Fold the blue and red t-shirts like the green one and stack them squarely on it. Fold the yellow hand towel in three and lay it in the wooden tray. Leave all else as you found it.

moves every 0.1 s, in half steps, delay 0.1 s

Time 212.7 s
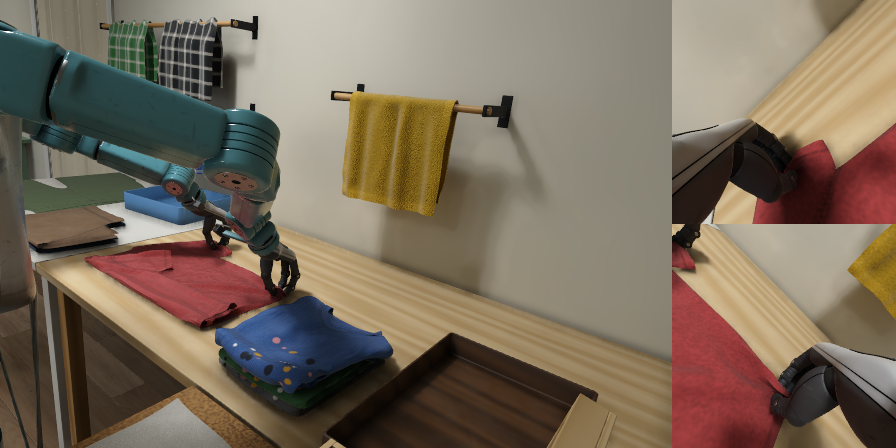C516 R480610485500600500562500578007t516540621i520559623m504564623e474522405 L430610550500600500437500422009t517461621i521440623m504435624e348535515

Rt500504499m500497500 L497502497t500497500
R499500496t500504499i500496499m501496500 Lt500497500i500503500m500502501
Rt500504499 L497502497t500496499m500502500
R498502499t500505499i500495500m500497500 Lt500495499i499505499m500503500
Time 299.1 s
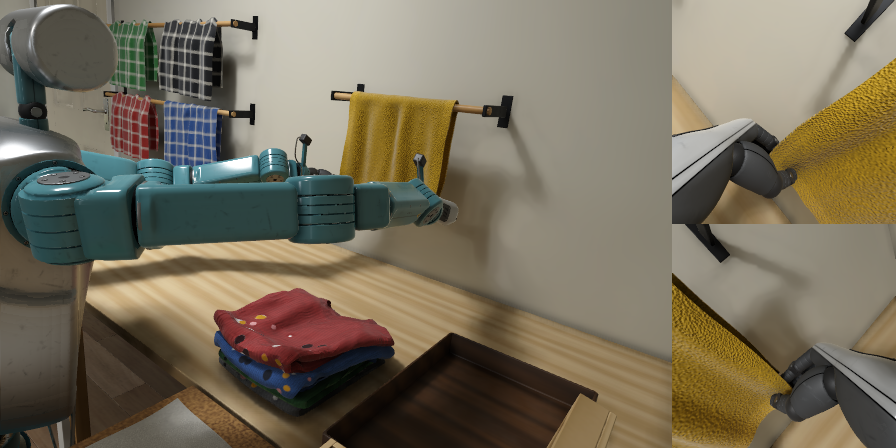C516 R560560503478523595595527516000t516540623i521555625m504555623e502538397 L518560541597522499505474404001t516459622i521443624m504441623e403561512

hold
Rt501514494i498488495m500498499
Lt500488496i499509497
Lm500501499
Li499510497
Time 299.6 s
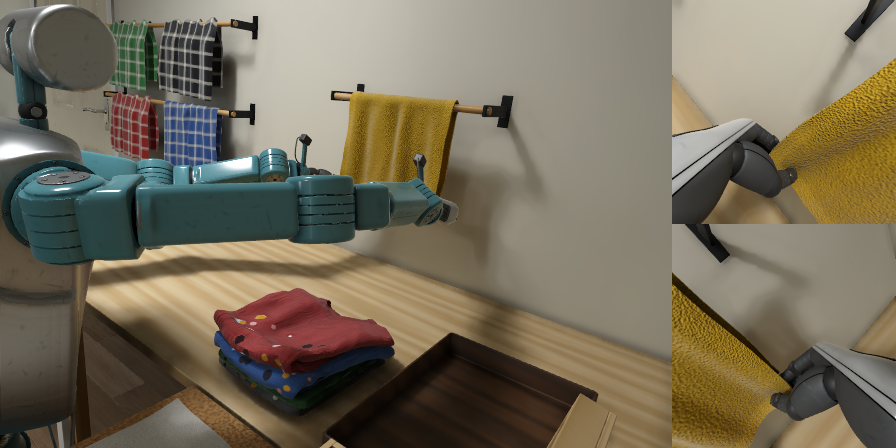C516 R560560503478523595595527516000t516541623i521555625m504553623e502538397 L518560541597522499505474404000t517458622i521443624m504442624e403561512

Lm500502499
hold
Rt501514495 Lt501487495i500511496
Lm500502500
R498500499 L497500497498500501500
R491498490497500503500 L487500485495500504500
R482498481492500507500i499487495 L478500475492500507500
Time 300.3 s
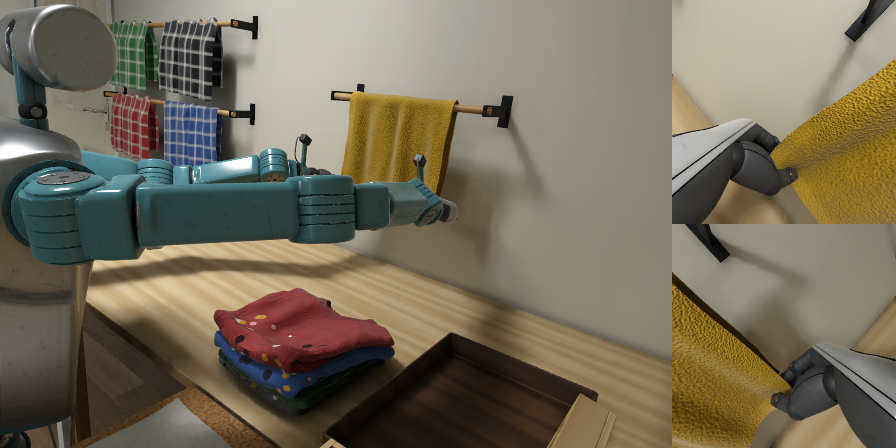C516 R560560503478523595595527516000t516541623i521555625m504553623e502537397 L518560541597522499505473404000t517458623i522443625m504443623e403561512

R477498473488500510500 L472498469490500509500i498511496
R477500473488500510500 L472498469488500510500
R477500473488498510500 L474498470488500510500
R476500476488498508500 L474500468488500510500i500512496e493502511
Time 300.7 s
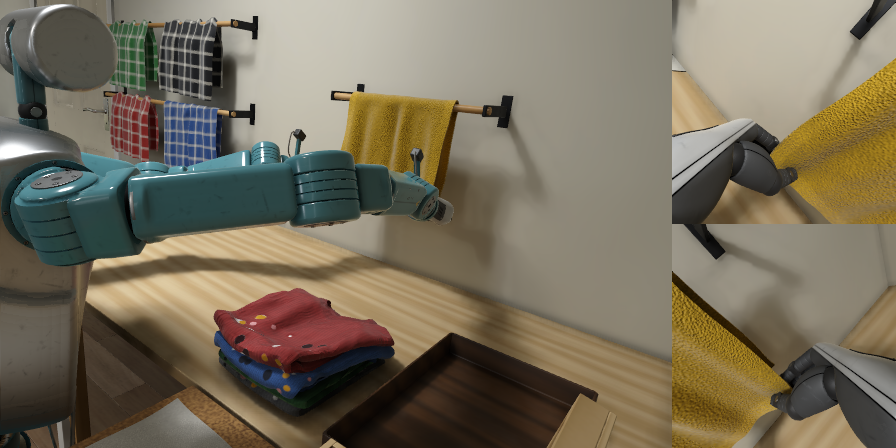C516 R556560498477528593593533513000t516541623i521555625m504553623e502529392 L512560535596528498507467406000t517458623i521443625m504444623e400563514

R478500475488500508500t501515494 L474500468490500509500e493500511
R478500477490500507500e496480474 L475498472490500507500t501486495m500502500
R487498485494500506500 L487498483m500502499
L496500493
